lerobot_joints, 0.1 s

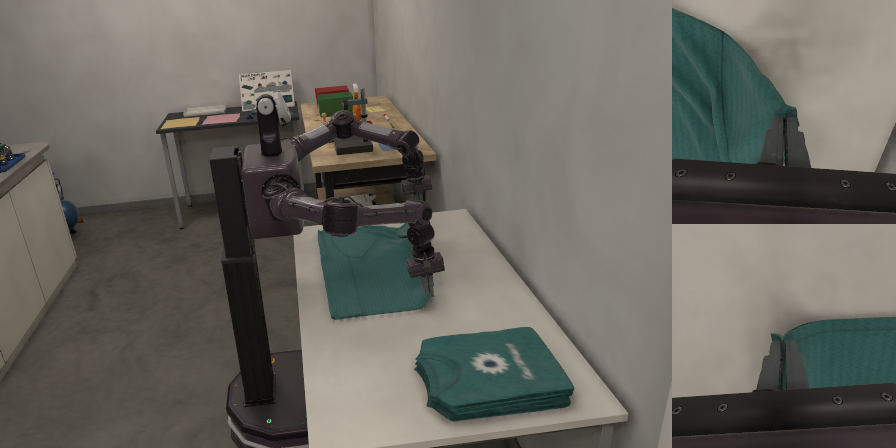R joints 105 60 -117 96 -70 2 35, 517 -343 62, 12 0 -99, -99 0 -12, 3. L joints 108 27 -115 74 -73 15 47, 612 185 127, 12 0 -99, 99 0 12, 2. Torso joints 678. Base. Camera 131 -1911 1048, 6 91 -41, 99 -10 -7
{"right_j1.pos": 105.1, "right_j2.pos": 59.8, "right_j3.pos": -116.7, "right_j4.pos": 95.5, "right_j5.pos": -69.8, "right_j6.pos": 2.3, "right_j7.pos": 35.4, "right_grip.pos": 3, "left_j1.pos": 107.6, "left_j2.pos": 27.0, "left_j3.pos": -114.8, "left_j4.pos": 73.6, "left_j5.pos": -73.1, "left_j6.pos": 14.8, "left_j7.pos": 46.6, "left_grip.pos": 2, "t1.pos": 678.2, "forward.pos": 0.0, "left.pos": 0.0, "turn_left.pos": 0.0}

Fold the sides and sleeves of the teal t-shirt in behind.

{"right_j1.pos": 105.9, "right_j2.pos": 62.4, "right_j3.pos": -116.4, "right_j4.pos": 98.9, "right_j5.pos": -69.2, "right_j6.pos": 0.2, "right_j7.pos": 36.0, "right_grip.pos": 0, "left_j1.pos": 109.9, "left_j2.pos": 30.2, "left_j3.pos": -113.9, "left_j4.pos": 79.6, "left_j5.pos": -73.6, "left_j6.pos": 13.0, "left_j7.pos": 49.6, "left_grip.pos": 0, "t1.pos": 678.7, "forward.pos": 0.0, "left.pos": 0.0, "turn_left.pos": 0.0}
